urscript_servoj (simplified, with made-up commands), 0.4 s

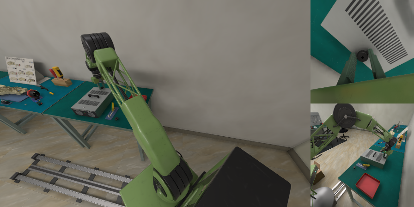R joints 0 50 73 0 56 -14, 1033 1 93, 1 0 -100, -24 97 0, 33. Torso joints 566. Camera 5 142 693, 57 -47 -67, -63 -78 0
servoj([-0.0008, 0.8810, 1.2719, 0.0026, 0.9824, -0.2429])
rq_move(175)
set_torso([0.566])

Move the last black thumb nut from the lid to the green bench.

servoj([-0.0022, 0.8822, 1.2695, -0.0026, 0.9851, 0.4329])
